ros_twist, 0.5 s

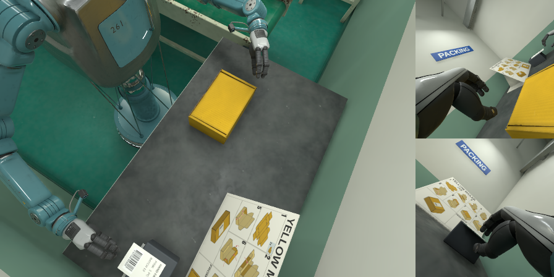R 471 -575 877, 82 0 -57, 57 0 82, 30, tips 15 24 124, 21 69 125, 4 69 125. L 566 126 960, 43 -56 -71, -43 56 -71, 40, tips 15 -19 125, 21 -74 125, 4 -74 126. Base. Camera 634 -367 1581, -14 30 -94, 86 51 4

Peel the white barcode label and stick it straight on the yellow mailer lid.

right_twist: {linear: {x: 0.098, y: 0.001, z: 0.001}, angular: {x: 0.00, y: 0.00, z: 0.00}}
right_gripper: {position: 0.018}
right_thumb: {thumb_x: 0.000, thumb_y: 0.011, thumb_z: 0.000}
right_index: {index_x: 0.000, index_y: -0.012, index_z: 0.000}
right_middle: {middle_x: 0.000, middle_y: -0.016, middle_z: 0.000}
left_twist: {linear: {x: 0.000, y: 0.000, z: 0.000}, angular: {x: 0.00, y: 0.00, z: 0.00}}
left_gripper: {position: 0.039}
left_thumb: {thumb_x: 0.000, thumb_y: 0.000, thumb_z: 0.000}
left_index: {index_x: 0.000, index_y: 0.000, index_z: 0.000}
left_middle: {middle_x: 0.000, middle_y: 0.000, middle_z: 0.000}
cmd_vel: {linear: {x: 0.000, y: 0.000}, angular: {z: 0.000}}
